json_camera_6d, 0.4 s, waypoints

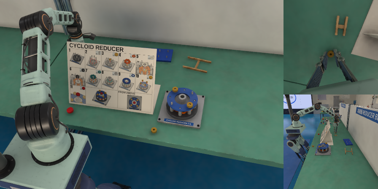R -314 -173 1551, 8 67 73, 29 69 -67, 25. Base. Camera 1024, -8 -67 -74
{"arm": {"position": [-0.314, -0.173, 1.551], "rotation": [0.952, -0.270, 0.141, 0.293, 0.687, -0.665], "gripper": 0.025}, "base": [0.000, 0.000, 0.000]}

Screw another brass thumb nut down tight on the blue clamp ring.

{"arm": {"position": [-0.314, -0.174, 1.549], "rotation": [0.952, -0.271, 0.140, 0.294, 0.689, -0.663], "gripper": 0.016}, "base": [0.000, 0.000, 0.000]}
